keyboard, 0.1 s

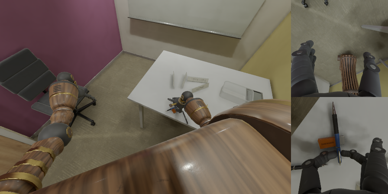R 257 840 518, -10 97 24, -37 -26 89, 7, tips 0 -14 129, 23 89 140, 0 10 131, -23 81 144. L -440 678 457, 0 100 0, 94 0 34, 126, tips 0 76 145, 23 -74 147, 0 -74 147, -23 -74 147. Camera 855, 0 80 60, 100 0 0

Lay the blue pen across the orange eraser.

R> a1 s1 z6 L> a1 s3
